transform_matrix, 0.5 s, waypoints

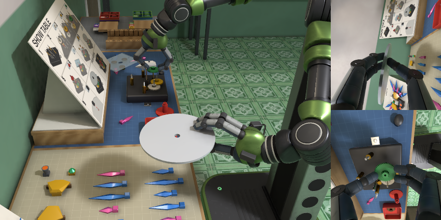R 460 -154 75, 3 0 -100, -100 1 -3, 30, tips 0 -24 129, 12 23 131, -12 23 131. L 384 336 177, 88 -45 17, 15 -8 -98, 0, tips 0 9 144, 12 -7 146, -12 -6 146. Base. Camera 528 928 625, -9 -83 -56, -100 9 2
right matrix: -0.007 -0.999 0.035 0.460 -1.000 0.007 0.003 -0.154 -0.004 -0.034 -0.999 0.075; gripper: 0.030; thumb: 0.000 -0.024 0.129; index: 0.012 0.023 0.131; middle: -0.012 0.023 0.131
left matrix: -0.459 0.152 0.875 0.384 -0.889 -0.082 -0.451 0.336 0.003 -0.985 0.173 0.177; gripper: 0.000; thumb: 0.000 0.009 0.144; index: 0.012 -0.007 0.146; middle: -0.012 -0.006 0.146
base: 0.000 0.000 0.000

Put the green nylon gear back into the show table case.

right matrix: -0.007 -1.000 0.025 0.460 -1.000 0.007 0.002 -0.154 -0.002 -0.025 -1.000 0.063; gripper: 0.015; thumb: 0.000 -0.015 0.125; index: 0.012 0.016 0.128; middle: -0.012 0.016 0.128
left matrix: -0.459 0.154 0.875 0.384 -0.889 -0.081 -0.452 0.336 0.001 -0.985 0.174 0.177; thumb: 0.000 -0.016 0.130; index: 0.012 0.020 0.129; middle: -0.012 0.017 0.132
